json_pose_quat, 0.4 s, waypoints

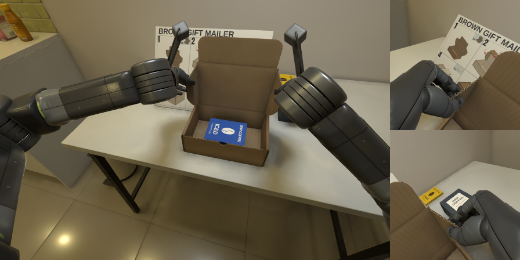R 616 -70 193, 65 42 -64, 54 -84 0, 0, tips 16 38 124, 22 53 126, 4 51 125, -13 49 120, -28 48 109. L 616 184 194, 65 -42 -63, -54 -84 -1, 0, tips 16 -37 124, 21 -53 126, 4 -51 124, -12 -46 121, -28 -49 109. Base. Head 16 36. Camera 166 25 476, 66 22 -72, 27 -96 -5
{"right": {"position": [0.616, -0.070, 0.193], "rotation": [0.120, -0.868, -0.255, -0.410], "gripper": 0.000, "thumb": [0.016, 0.038, 0.124], "index": [0.022, 0.053, 0.126], "middle": [0.004, 0.051, 0.125], "ring": [-0.013, 0.049, 0.120], "little": [-0.028, 0.048, 0.109]}, "left": {"position": [0.616, 0.184, 0.194], "rotation": [0.118, 0.866, -0.257, 0.413], "gripper": 0.000, "thumb": [0.016, -0.037, 0.124], "index": [0.021, -0.053, 0.126], "middle": [0.004, -0.051, 0.124], "ring": [-0.012, -0.046, 0.121], "little": [-0.028, -0.049, 0.109]}, "base": [0.000, 0.000, 0.000], "head": [0.280, 0.628]}

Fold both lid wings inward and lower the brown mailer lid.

{"right": {"position": [0.571, -0.052, 0.160], "rotation": [0.102, -0.861, -0.237, -0.438], "thumb": [0.016, 0.050, 0.120], "index": [0.020, 0.043, 0.123], "middle": [0.004, 0.049, 0.124], "ring": [-0.013, 0.051, 0.121]}, "left": {"position": [0.571, 0.167, 0.161], "rotation": [0.101, 0.860, -0.240, 0.440], "thumb": [0.015, -0.048, 0.121], "index": [0.020, -0.044, 0.123], "ring": [-0.013, -0.046, 0.121]}, "head": [0.279, 0.630]}
